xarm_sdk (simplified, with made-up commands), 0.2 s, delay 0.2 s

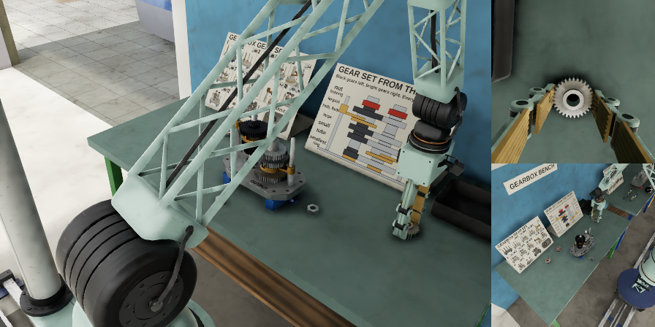R 773 -95 28, 0 0 -100, -100 -1 0, 61. Camera -160 -394 798, 61 57 -55, 69 -73 0
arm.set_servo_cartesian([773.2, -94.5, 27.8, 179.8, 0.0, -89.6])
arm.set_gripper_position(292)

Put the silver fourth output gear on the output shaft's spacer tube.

arm.set_servo_cartesian([771.5, -89.5, 48.8, 179.9, 0.0, -89.7])
arm.set_gripper_position(243)
